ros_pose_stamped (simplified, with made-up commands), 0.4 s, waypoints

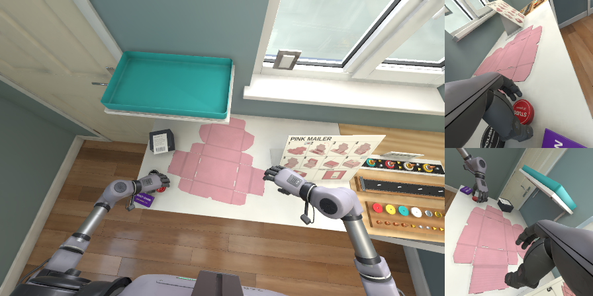R 333 -192 997, 10 14 -99, 57 81 17, 60, tips 15 9 125, 24 84 126, 5 84 125, -14 85 122, -36 85 109. L 273 347 801, 0 0 -100, -55 83 0, 62, tips 15 -8 124, 24 -85 126, 5 -85 126, -14 -86 122, -36 -85 109. Base. Head 7 69. Camera 215 7 1644, 36 4 -93, 12 -99 0
right_pose: {position: {x: 0.3325, y: -0.1920, z: 0.9969}, orientation: {x: 0.301, y: 0.950, z: 0.082, w: 0.026}}
right_gripper: {position: 0.0598}
right_thumb: {thumb_x: 0.0153, thumb_y: 0.0094, thumb_z: 0.1246}
right_index: {index_x: 0.0239, index_y: 0.0843, index_z: 0.1255}
right_middle: {middle_x: 0.0050, middle_y: 0.0841, middle_z: 0.1253}
right_ring: {ring_x: -0.0142, ring_y: 0.0849, ring_z: 0.1218}
right_little: {little_x: -0.0360, little_y: 0.0846, little_z: 0.1092}
left_pose: {position: {x: 0.2727, y: 0.3473, z: 0.8007}, orientation: {x: 0.288, y: -0.958, z: -0.001, w: 0.000}}
left_gripper: {position: 0.0623}
left_thumb: {thumb_x: 0.0148, thumb_y: -0.0079, thumb_z: 0.1244}
left_index: {index_x: 0.0240, index_y: -0.0851, index_z: 0.1257}
left_middle: {middle_x: 0.0050, middle_y: -0.0853, middle_z: 0.1258}
left_ring: {ring_x: -0.0142, ring_y: -0.0855, ring_z: 0.1219}
left_little: {little_x: -0.0360, little_y: -0.0849, little_z: 0.1091}
base: {forward: 0.0000, left: 0.0000, turn_left: 0.000}
head: {pan: 0.121, tilt: 1.201}

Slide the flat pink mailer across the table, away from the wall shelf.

right_gripper: {position: 0.0600}
right_thumb: {thumb_x: 0.0153, thumb_y: 0.0099, thumb_z: 0.1242}
right_index: {index_x: 0.0237, index_y: 0.0841, index_z: 0.1251}
right_middle: {middle_x: 0.0050, middle_y: 0.0843, middle_z: 0.1253}
right_ring: {ring_x: -0.0143, ring_y: 0.0848, ring_z: 0.1218}
right_little: {little_x: -0.0363, little_y: 0.0851, little_z: 0.1092}
left_pose: {position: {x: 0.2727, y: 0.3472, z: 0.8207}, orientation: {x: 0.288, y: -0.958, z: -0.001, w: 0.000}}
left_gripper: {position: 0.0624}
left_thumb: {thumb_x: 0.0146, thumb_y: -0.0081, thumb_z: 0.1244}
left_index: {index_x: 0.0241, index_y: -0.0853, index_z: 0.1257}
left_middle: {middle_x: 0.0050, middle_y: -0.0855, middle_z: 0.1258}
left_ring: {ring_x: -0.0143, ring_y: -0.0858, ring_z: 0.1219}
left_little: {little_x: -0.0360, little_y: -0.0853, little_z: 0.1090}
base: {forward: 0.0000, left: 0.0001, turn_left: 0.000}
